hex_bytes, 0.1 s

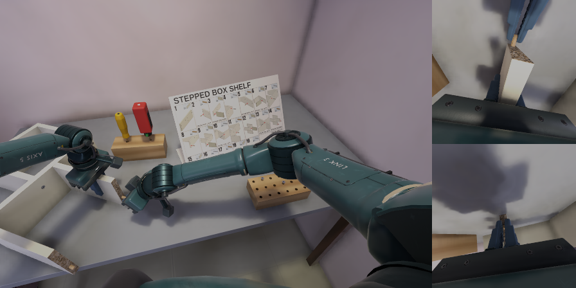R -270 543 350, -69 70 18, -29 -4 -96, 6. L -356 524 376, -6 100 3, -29 1 -96, 18. Base. Head -22 42. Camera 579, 0 67 74, 100 0 0

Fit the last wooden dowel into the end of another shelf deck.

8037FD7FB800800800FFF7F0804800800800800FFF800800800800800
